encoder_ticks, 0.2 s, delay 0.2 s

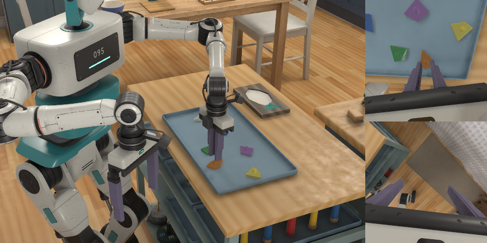R joints 101 50 -91 81 -84 98 -148, 524 -325 224, 0 0 -100, 0 -100 0, 128. L joints 87 35 -101 94 -94 78 -55, 477 163 53, 0 0 -100, 91 -41 -1, 24. Torso joints 322. Base. Camera 1145 -1077 1032, -46 72 -52, 84 54 -1
3195,2614,1015,2973,1090,3168,364,128,3035,2450,900,3123,983,2933,1425,24,322,0,0,2048

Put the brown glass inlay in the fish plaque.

3198,2612,1016,2970,1092,3171,363,128,3025,2441,865,3108,975,2892,1424,24,319,0,0,2048
